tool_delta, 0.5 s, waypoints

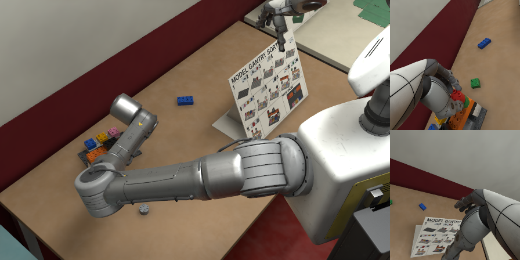R 277 805 1129, 0 100 0, -37 0 93, 104, tips 9 -10 133, 25 112 135, 7 113 135, -11 113 131. L -135 1177 1083, -1 100 4, 6 4 -100, 22, tips 15 -30 133, 27 -66 135, 7 -70 135, -11 -46 60. Base. Camera 1306, 5 74 67, 100 -7 0

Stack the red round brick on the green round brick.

R500500500 L500499504500500500485t505460482i496520492m499518492r500500500 B500500500
